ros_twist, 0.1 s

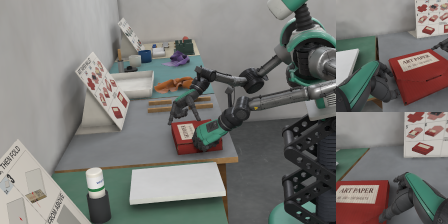R 552 170 41, -12 65 -75, 99 6 -10, 71, tips 17 -13 123, 15 104 124, 6 44 75, -10 40 66, -21 39 59. L 436 394 34, 15 -52 -84, -96 -29 1, 25, tips 15 -19 125, 15 -75 126, 6 -44 74, -10 -40 66, -21 -39 60. Base. Camera 236 1759 618, 22 -92 -31, -98 -20 -8

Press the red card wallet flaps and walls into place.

right_twist: {linear: {x: 0.003, y: -0.014, z: 0.002}, angular: {x: 0.00, y: 0.00, z: 0.00}}
right_gripper: {position: 0.071}
right_thumb: {thumb_x: 0.000, thumb_y: 0.000, thumb_z: 0.000}
right_index: {index_x: 0.000, index_y: 0.000, index_z: 0.000}
right_middle: {middle_x: 0.000, middle_y: 0.000, middle_z: 0.000}
right_ring: {ring_x: 0.000, ring_y: 0.000, ring_z: 0.000}
right_little: {little_x: 0.000, little_y: 0.000, little_z: 0.000}
left_twist: {linear: {x: 0.001, y: -0.008, z: -0.002}, angular: {x: 0.00, y: 0.00, z: 0.00}}
left_gripper: {position: 0.025}
left_thumb: {thumb_x: 0.000, thumb_y: 0.000, thumb_z: 0.000}
left_index: {index_x: 0.000, index_y: 0.000, index_z: 0.000}
left_middle: {middle_x: 0.000, middle_y: 0.000, middle_z: 0.000}
left_ring: {ring_x: 0.000, ring_y: 0.000, ring_z: 0.000}
left_little: {little_x: 0.000, little_y: 0.000, little_z: 0.000}
cmd_vel: {linear: {x: 0.000, y: 0.000}, angular: {z: 0.00}}
